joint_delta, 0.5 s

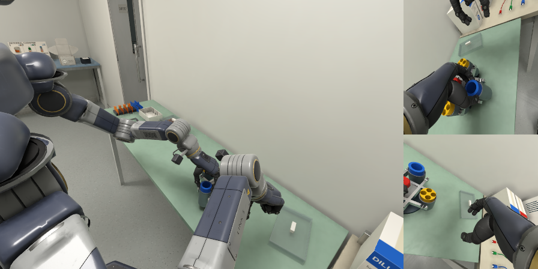R joints 59 73 -84 99 51 -69 41, 548 -252 193, 0 0 -100, 100 1 0, 56, tips 15 11 125, 24 82 125, 7 83 125, -10 40 66, -22 39 59. L joints 16 48 -67 90 35 -71 19, 501 -51 128, -1 -1 -100, -77 64 0, 36, tips 15 -19 124, 24 -71 126, 6 -71 126, -10 -43 56, -22 -42 51. Torso joints 641. Base. Camera 212 -481 657, 44 74 -51, 88 -48 5

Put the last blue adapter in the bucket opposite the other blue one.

R500500500500500500500501t500500500i500500500m500500500r500500500l500500500 L500500500501500499500504t500503500i500498500m500498500r500500500l500500500 B500500500
